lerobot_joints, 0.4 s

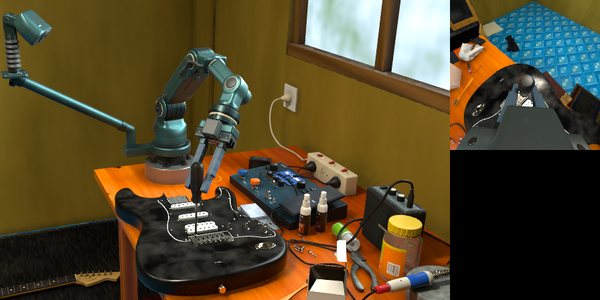R joints -9 40 72 -45 55 83, 456 -92 888, 41 -52 -75, -79 -62 0, 26. Camera 1474 -485 1359, -86 38 -34, 40 92 3
{"j1.pos": -9.1, "j2.pos": 39.8, "j3.pos": 71.5, "j4.pos": -44.8, "j5.pos": 55.2, "j6.pos": 82.9, "grip.pos": 32}

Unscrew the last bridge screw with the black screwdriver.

{"j1.pos": 0.2, "j2.pos": 26.9, "j3.pos": 94.1, "j4.pos": -36.6, "j5.pos": 25.1, "j6.pos": 51.4, "grip.pos": 0}
